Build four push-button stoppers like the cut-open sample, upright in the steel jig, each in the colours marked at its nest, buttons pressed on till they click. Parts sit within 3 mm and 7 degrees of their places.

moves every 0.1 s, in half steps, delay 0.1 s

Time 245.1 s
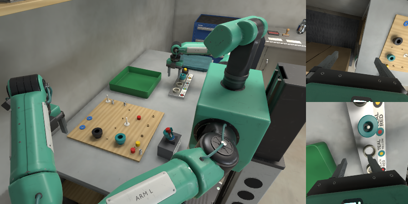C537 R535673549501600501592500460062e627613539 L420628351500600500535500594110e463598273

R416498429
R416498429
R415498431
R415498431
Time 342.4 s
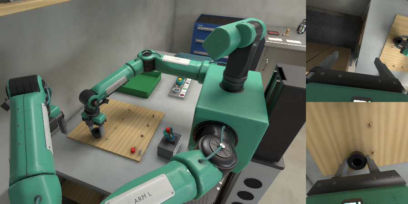C537 R431680420500600500593500463053e496610486 L420628351500600500535500594110e463599273

R534416531e522448539
R554430554
R574458570
R585482579
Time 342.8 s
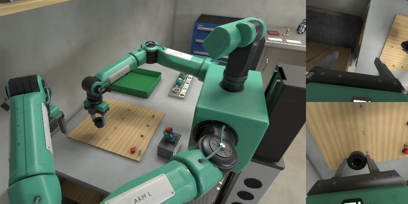C537 R439667427499600500593501463053e504600499 L420628351500600500535500594110e464598273

R586494581
R588498582
R586498581
R586498581e580496575
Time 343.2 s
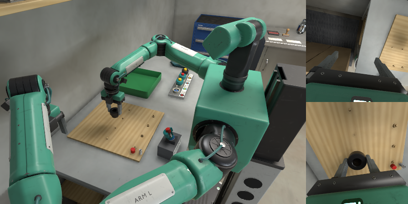C537 R457666444499600500593501463053e519599518 L420628351500600500535500594110e464599273

R588500582e585494569
R588500582
R586500581500500497500
R586500581
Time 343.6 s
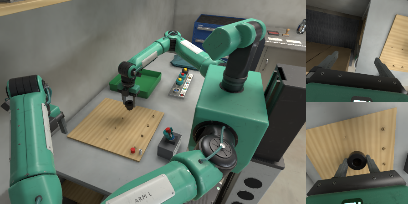C537 R474666461499600500593501463053e538599533 L420628351500600500535500594110e464599273

R588500582
R588498582
R586498581e618510539
R586500581e620514531
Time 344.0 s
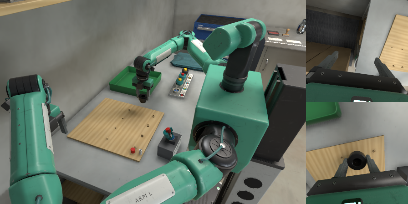C537 R492666478499600500593500463053e563602543 L420628351500600500535500594110e463599273

R585500579e624518523
R585498579e631520516
R585498579
R585498579
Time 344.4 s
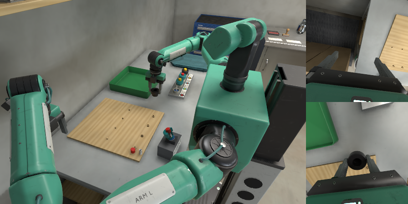C537 R512666497500600500593500463053e592606547 L420628351500600500535500594110e463599273

R585498579
R585498579
R585500579
R582500577
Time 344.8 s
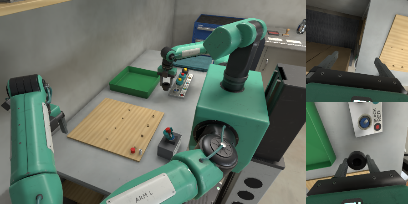C537 R527666512500600500593500463053e619614542 L420628351500600500535500594110e463599273

R579498571
R561498554
R539498535e538518480
R517498517
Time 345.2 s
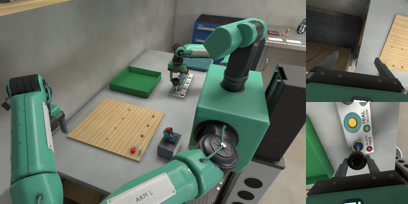C537 R542666526500600500593500463053e635619535 L420628351500600500535500594110e463599273

hold
hold
hold
hold
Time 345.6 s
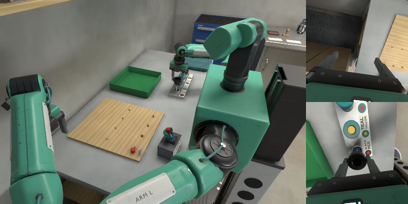C537 R543666527500600501593500463053e636619534 L420628351500600500535500594110e463599273

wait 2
R501500496
hold
R500498497
hold
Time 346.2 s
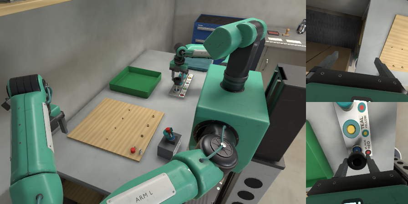C537 R543666527500600501593500463053e636619535 L420628351500600500535500594110e463599273

hold
R503508500
R503516500
R503518500
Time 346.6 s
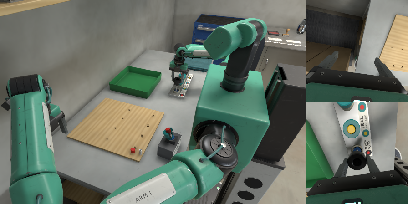C537 R543668527500600501593500463053e636619534 L420628351500600500535500594110e463599273

R500518500
R501526498
R501536498
R503538500
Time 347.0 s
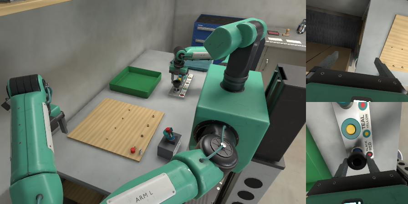C537 R543674527500600501593500463053e636618534 L420628351500600500535500594110e463599273

R501534498
R501526498
R501514498
hold
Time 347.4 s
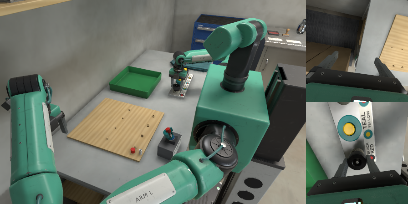C537 R543680527500600501593500463053e636618535 L420628351500600500535500594110e463599273

hold
hold
R501500498500500500510
R501500498500500500509
hold
